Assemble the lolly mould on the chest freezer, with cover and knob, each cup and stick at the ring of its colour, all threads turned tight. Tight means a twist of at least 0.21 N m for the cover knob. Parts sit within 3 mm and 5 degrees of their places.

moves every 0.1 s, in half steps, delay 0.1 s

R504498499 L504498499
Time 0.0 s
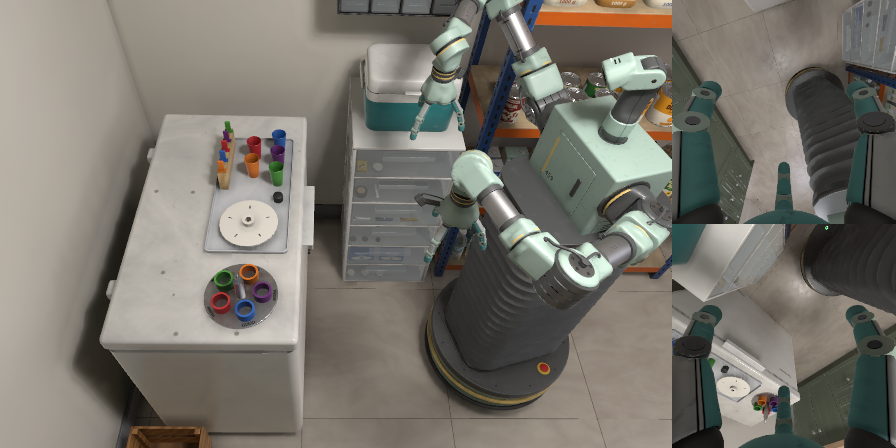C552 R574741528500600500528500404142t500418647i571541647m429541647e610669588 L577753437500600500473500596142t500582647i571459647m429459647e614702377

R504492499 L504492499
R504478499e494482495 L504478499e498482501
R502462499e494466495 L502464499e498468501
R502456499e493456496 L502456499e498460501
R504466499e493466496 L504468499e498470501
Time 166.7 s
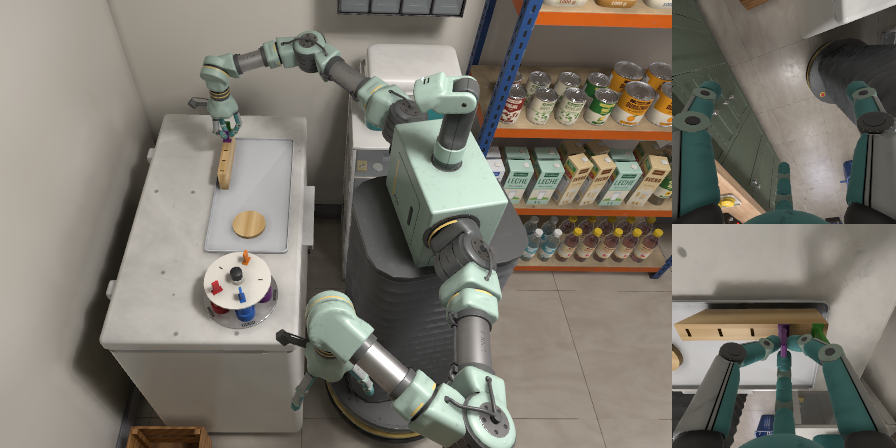C552 R421790564500600500550500587008t500488647i510506647m490506647e490717571 L504746346500600500479500598142t500582647i571459647m429459647e562704309

R502494499t500507496i489493494m510494494
R502478499i490494494m509495494
R502458499
R504428499m508496496
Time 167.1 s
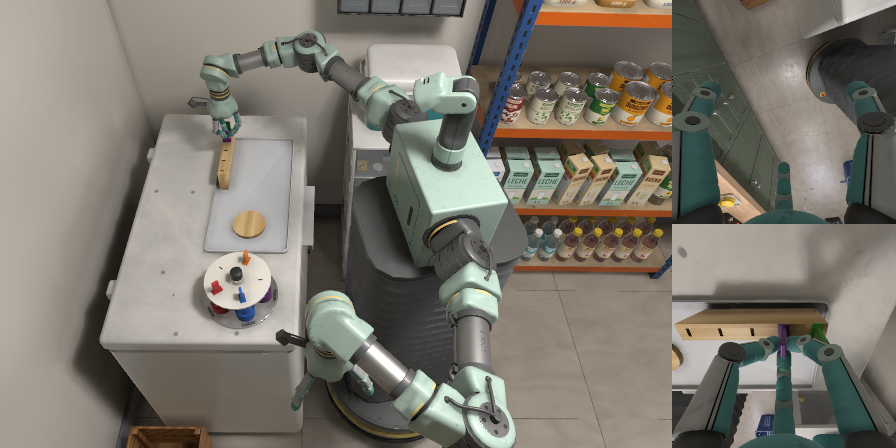C552 R420789564500600500550500587005t500488646i509505646m491505646e490716571 L504746346500600500479500598142t500582647i571459647m429459647e562704309

R505408496m507496496
R511400474
R518406447
R529428414
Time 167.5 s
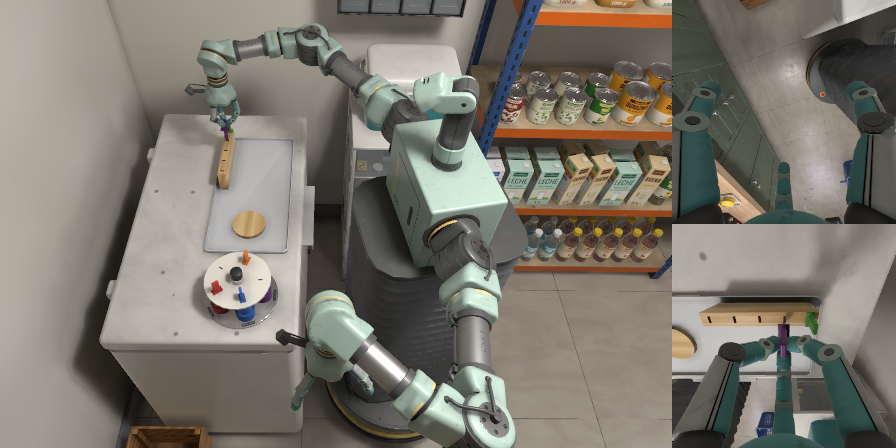C552 R421775564500600500550500587005t500488646i508505646m491505646e491710572 L504746346500600500479500598142t500582647i571459647m429459647e562704309

R536448394
R541468382
R539476376
R541482376
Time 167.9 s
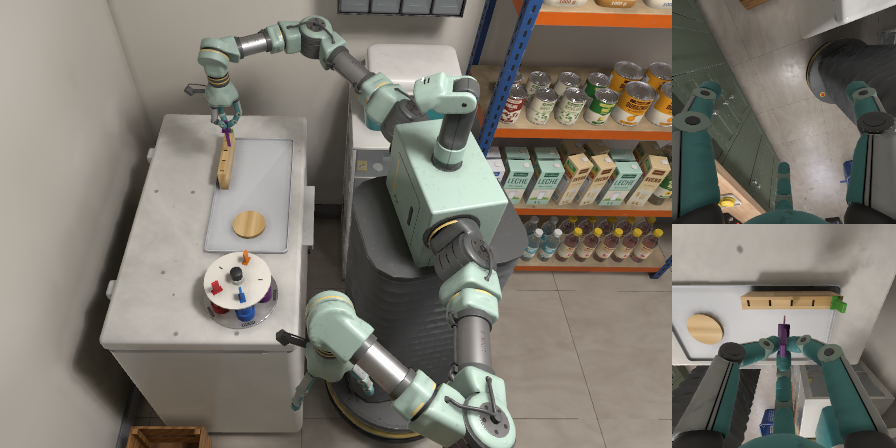C552 R426765546500600500549500587005t500488646i508505646m491505646e492705571 L504746346500600500479500598142t500582647i571459647m429459647e562704309

R541484376e472482469
R541486378498498499500i492494495
R541486378
R541488378
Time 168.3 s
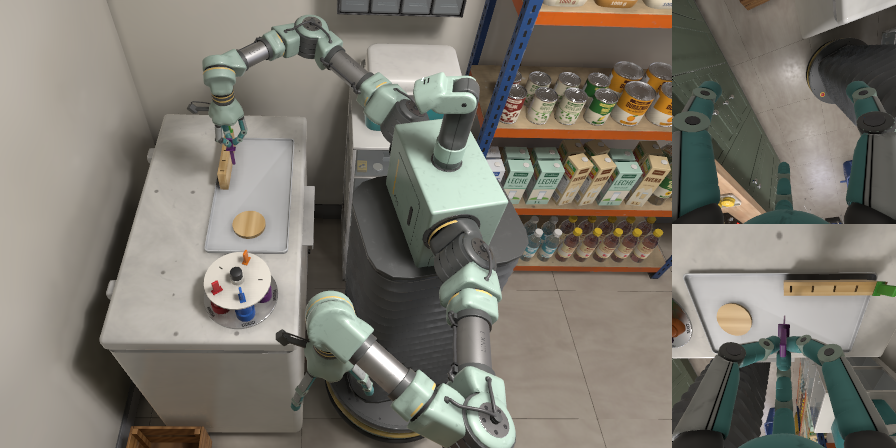C552 R433762524500600500549500587005t500488646i508505646m491505646e489703567 L504746346500600500479500598142t500582647i571459647m429459647e562704309

R541488376
R539488376
R539488376
R541488378500498500500
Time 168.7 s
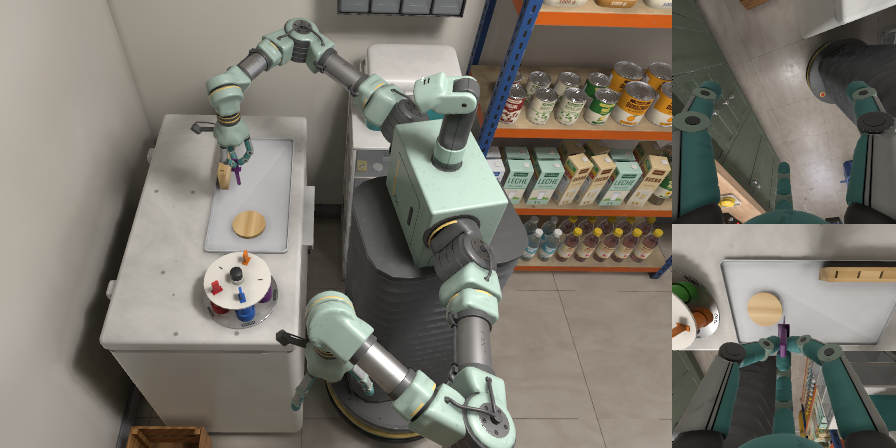C552 R439761502500600500549500587005t500488646i508505646m491505646e482700559 L504746346500600500479500598142t500582647i571459647m429459647e562704309

R541488378
R541488378
R539488378
R539488378
